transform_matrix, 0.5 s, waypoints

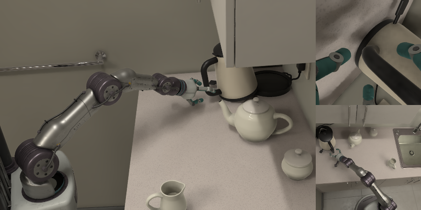R 688 246 58, 79 31 -53, 50 19 85, 64, tips 0 -30 123, 37 22 123, -38 22 123. Camera 206 -1058 913, 19 82 -54, 96 -28 -9
matrix: -0.359 0.497 0.790 0.688 0.933 0.186 0.307 0.246 0.006 0.848 -0.530 0.058; gripper: 0.064; thumb: 0.000 -0.030 0.123; index: 0.037 0.022 0.123; middle: -0.038 0.022 0.123

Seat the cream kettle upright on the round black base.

matrix: -0.359 0.497 0.790 0.703 0.933 0.188 0.305 0.251 0.003 0.847 -0.531 0.047; gripper: 0.065; index: 0.038 0.022 0.123; middle: -0.038 0.021 0.123
